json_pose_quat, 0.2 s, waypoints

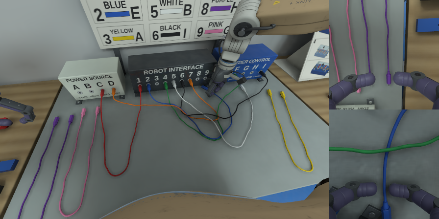R 462 -303 -1, 0 0 -100, -49 87 0, 14, tips 0 -17 128, 0 13 128. L 345 340 125, 0 0 -100, 0 100 0, 23, tips 0 20 131, 0 -19 131. Base. Camera 109 -12 415, 59 -11 -80, -18 -98 0
{"right": {"position": [0.462, -0.303, -0.001], "rotation": [0.003, 0.255, -0.967, 0.002], "gripper": 0.014, "thumb": [0.000, -0.017, 0.128], "index": [0.000, 0.013, 0.128]}, "left": {"position": [0.345, 0.340, 0.125], "rotation": [0.000, -0.002, -1.000, 0.000], "gripper": 0.023, "thumb": [0.000, 0.020, 0.131], "index": [0.000, -0.019, 0.131]}, "base": [0.000, 0.000, 0.000]}

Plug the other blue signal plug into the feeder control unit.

{"right": {"position": [0.462, -0.304, -0.001], "rotation": [0.002, 0.255, -0.967, 0.002], "gripper": 0.007, "thumb": [0.000, -0.013, 0.127], "index": [0.000, 0.007, 0.126]}, "left": {"thumb": [0.000, 0.021, 0.130]}}
